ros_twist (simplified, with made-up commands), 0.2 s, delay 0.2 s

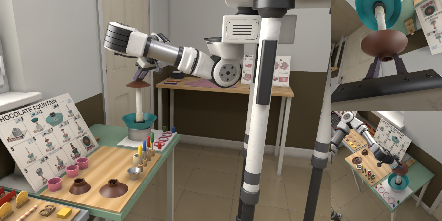R 663 -299 328, 58 -24 -78, 38 93 0, 37. Base. Camera 176 947 562, 26 -92 -29, -96 -27 0

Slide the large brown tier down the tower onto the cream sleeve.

twist: {linear: {x: -0.001, y: 0.003, z: -0.041}, angular: {x: 0.00, y: 0.00, z: 0.00}}
gripper: {position: 0.024}
cmd_vel: {linear: {x: 0.000, y: 0.000}, angular: {z: 0.00}}
